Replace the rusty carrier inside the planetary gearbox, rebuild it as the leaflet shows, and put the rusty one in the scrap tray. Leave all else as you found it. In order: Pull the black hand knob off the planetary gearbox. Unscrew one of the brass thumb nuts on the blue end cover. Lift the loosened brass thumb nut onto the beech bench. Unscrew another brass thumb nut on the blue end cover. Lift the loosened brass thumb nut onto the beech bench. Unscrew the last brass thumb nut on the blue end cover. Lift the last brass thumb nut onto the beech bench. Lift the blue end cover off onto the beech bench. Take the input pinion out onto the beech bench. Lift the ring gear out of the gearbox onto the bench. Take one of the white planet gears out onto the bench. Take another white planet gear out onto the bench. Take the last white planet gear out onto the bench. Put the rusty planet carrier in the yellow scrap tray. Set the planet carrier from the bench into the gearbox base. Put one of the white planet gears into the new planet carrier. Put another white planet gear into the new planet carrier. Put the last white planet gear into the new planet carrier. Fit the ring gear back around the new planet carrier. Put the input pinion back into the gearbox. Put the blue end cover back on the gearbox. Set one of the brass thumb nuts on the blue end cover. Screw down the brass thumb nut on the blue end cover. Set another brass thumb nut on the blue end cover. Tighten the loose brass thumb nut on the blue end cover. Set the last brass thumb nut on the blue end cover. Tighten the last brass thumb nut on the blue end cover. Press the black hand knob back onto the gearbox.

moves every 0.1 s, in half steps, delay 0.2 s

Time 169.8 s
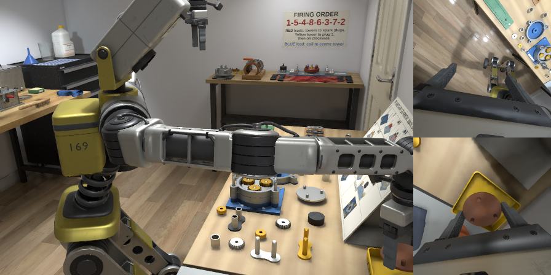C521 R596624399506600499584496554083e520564397 L492539586500600499524499403110e428518594

R508512493498502494500
R515526487497502490500
R511538489
R504538496
R500530500
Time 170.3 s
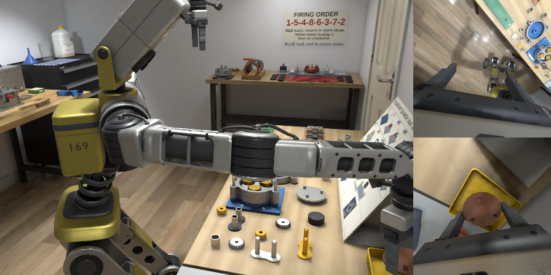C521 R597627398510600497584493553083e520565396 L491539586500600499524499403110e428518594

R500516500
R498506500
hold
R500498500
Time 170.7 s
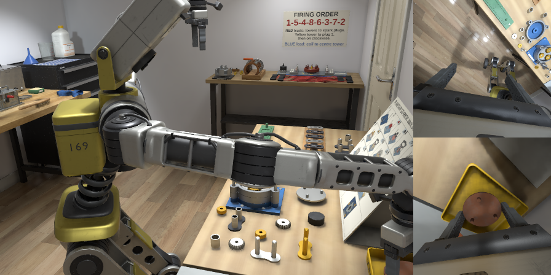C521 R598633397510599498584493553083e521569397 L492539586500600499524499403110e428518594

hold
R500500500500500500512
R500500500
hold
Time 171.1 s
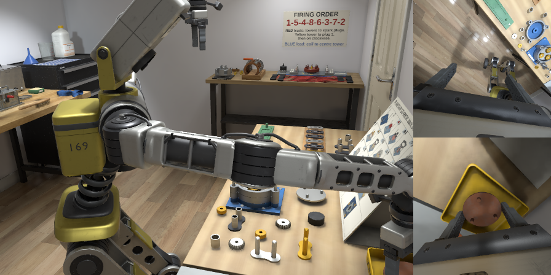C521 R598634397510599498584493553083e521569397 L492539586500600499524499403110e428518594

hold
R500498500
R500484500
R500468500
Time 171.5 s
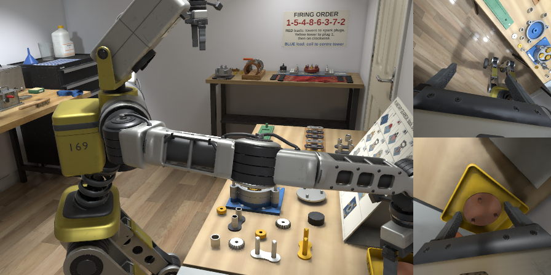C521 R598634397510599498584493553095e521569397 L491539586500600499524499403110e428518594

R498450500
R500436500
R500418500500498500500
R498408502
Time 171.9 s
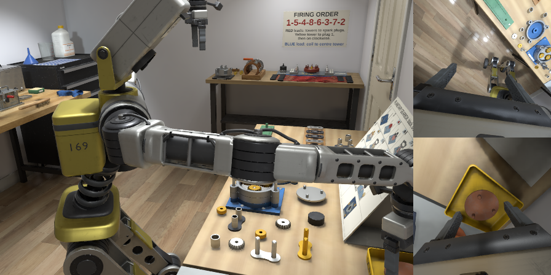C521 R598627397510599497584493553095e520566396 L491539586500600499524499403110e428518594

R496408504500498502500
R493416509e503458516
R483430519500500504500e494460504
R474444532
